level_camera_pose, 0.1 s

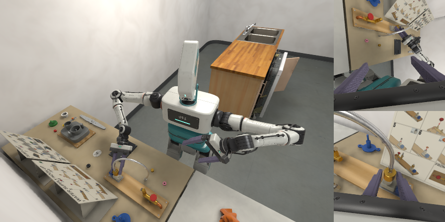R -356 946 541, -18 56 -81, -97 1 22, 42. L 96 718 509, -72 63 30, -58 -78 23, 128. Base. Camera 1033, -3 65 76, 100 5 0
R411736385482556419403501522042 L524679377428563530442422523128 B500500500

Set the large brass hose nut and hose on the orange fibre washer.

R411737385482555419402501522049
